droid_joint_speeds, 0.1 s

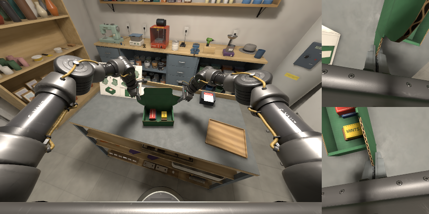R joints 88 14 -116 48 -41 31 -131, 717 -135 147, 14 47 -87, 99 -4 14, 2. L joints 96 8 -124 49 -53 26 -127, 714 159 174, 15 -17 -97, -99 -5 -14, 2. Torso joints 827. Base. Head 0 47. Camera 129 1 703, 68 0 -73, 0 -100 0

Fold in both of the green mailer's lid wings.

[-0.11, 0.51, 0.47, 1.10, 0.09, -1.17, 0.71, 1.00, -0.01, 0.38, 0.41, 0.81, -0.03, -0.78, 0.84, 1.00, 0.000, 0.000, 0.000, 0.00, 0.00, 0.00]
